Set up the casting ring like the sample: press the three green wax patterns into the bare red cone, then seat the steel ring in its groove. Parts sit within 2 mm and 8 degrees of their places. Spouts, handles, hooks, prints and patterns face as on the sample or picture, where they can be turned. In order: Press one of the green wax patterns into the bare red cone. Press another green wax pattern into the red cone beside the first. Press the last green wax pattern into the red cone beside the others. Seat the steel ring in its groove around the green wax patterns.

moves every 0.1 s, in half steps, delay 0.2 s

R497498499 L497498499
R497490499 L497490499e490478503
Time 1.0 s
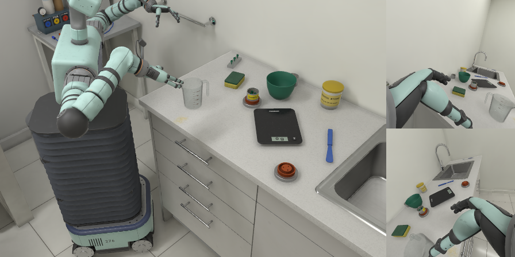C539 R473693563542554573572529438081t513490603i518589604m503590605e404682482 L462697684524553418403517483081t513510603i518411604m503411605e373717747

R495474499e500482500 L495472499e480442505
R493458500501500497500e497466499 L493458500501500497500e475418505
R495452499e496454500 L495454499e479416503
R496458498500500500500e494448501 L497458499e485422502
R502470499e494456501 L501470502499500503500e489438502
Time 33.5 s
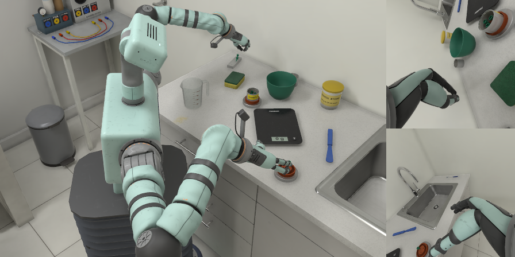C539 R547682444541554573573529438081t513490603i518589604m503590605e477669364 L548715645519583553406500534000t513468604i514453605m506463562e447663625

L513482397497508499500
L515484396499508498500
L513486397499508498500e536526506
L511490417498508501500e535522505
L504494460
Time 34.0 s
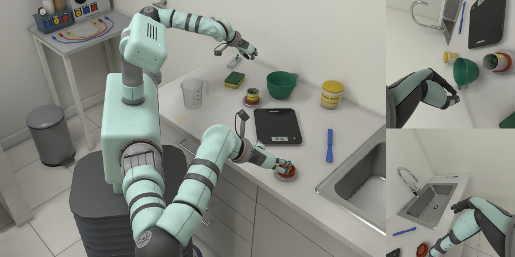C539 R547682444541554573573529438081t513490603i518589604m503590605e478669364 L552710616524583551409501541000t513468604i514453606m506463563e453667627

L499496491
L496496500499500498500
hold
L497498499
hold
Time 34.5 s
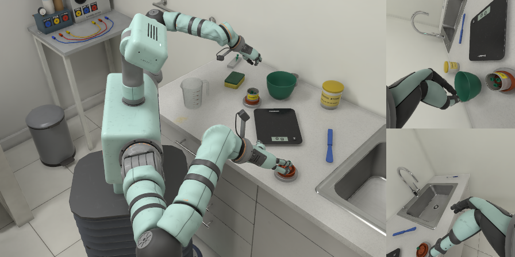C539 R547682444541554574573529438081t513490603i518589604m503590605e478670364 L554709608525583550410502544000t513468604i514453606m506463563e455668627

Lt500501500i500499499
L497492507t500507500i499493499
L496484516500498500500t500508501i499492500
L494486534500494500500
L492496553500492500500t500504500
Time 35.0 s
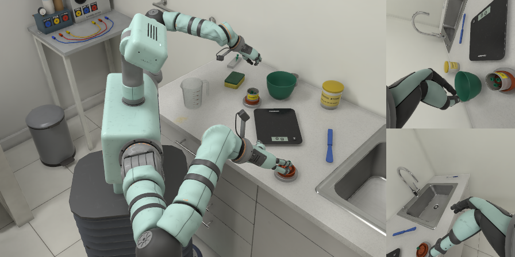C539 R547682444541554574573530438081t513490603i518589604m503590605e478670364 L554709609525583550410502543002t513471604i513450605m506463563e454667627

L492506572500490500500
L492514588500488500500
L490520597502488499500
L490524597502488499500
L491526594501488502500
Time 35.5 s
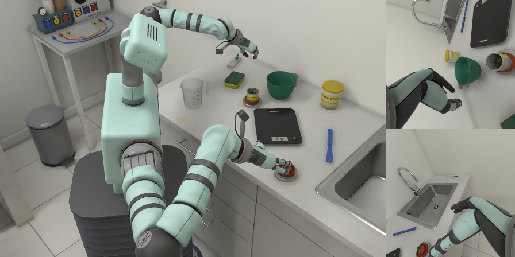C539 R547682444541554574573529438081t513490603i518589604m503590605e478670364 L552711628521583551406501535010t513477604i513445606m506463563e449665626

L491530594501488502500
L491532594502486499500
L490532592502486499500
L491532591500488500500
L491534591501488502500
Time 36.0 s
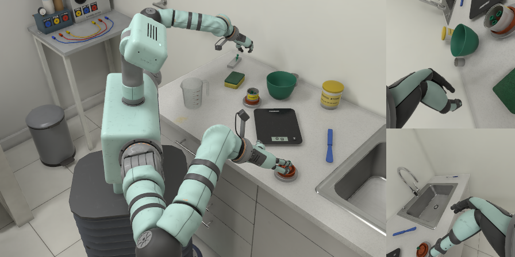C539 R547682444541554574573529438081t513490603i518589604m503590605e478670364 L549720655514583554403501524010t513477604i513445606m506463563e451668627

L490538589503488501500
L492540588502488499500
L492540584502488499500
L492540577503490501500
L495538561503490501500
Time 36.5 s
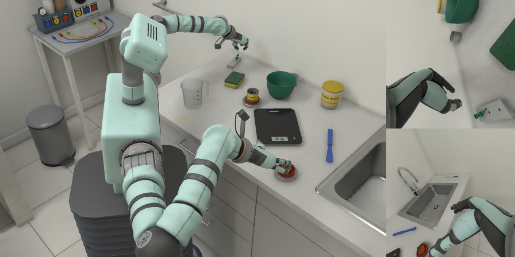C539 R547682444541554574573529438081t513490603i518589604m503590605e478670364 L547730680508583555401500513010t513477604i513445606m506463563e458680629

L497534546500492500500
L497526530
L498520513502498499500
L497510502
L497500499
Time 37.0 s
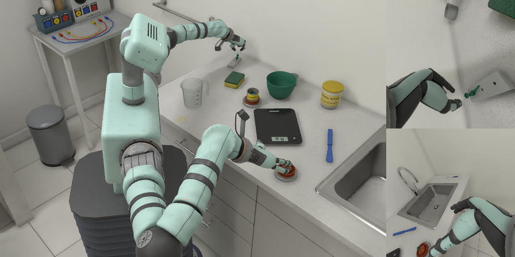C539 R547682445541554574573529438081t513490603i518589604m503590605e478670364 L546741694504583555400500507010t513477604i513445606m506463563e466691628

hold
hold
L499504498
L499512498499500503500
L499516498
